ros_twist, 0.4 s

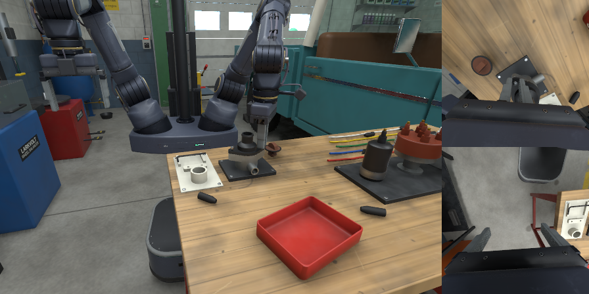R 445 -242 1037, 0 0 -100, -16 99 0, 110. L 478 233 920, 0 0 -100, 87 -49 0, 15. Base. Camera 1081 47 1187, -91 10 -41, 11 99 0

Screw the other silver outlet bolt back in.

right_twist: {linear: {x: 0.000, y: 0.000, z: 0.000}, angular: {x: 0.00, y: 0.00, z: 0.00}}
right_gripper: {position: 0.110}
left_twist: {linear: {x: 0.000, y: -0.001, z: 0.045}, angular: {x: 0.00, y: 0.00, z: 0.29}}
left_gripper: {position: 0.015}
cmd_vel: {linear: {x: 0.000, y: 0.000}, angular: {z: 0.000}}
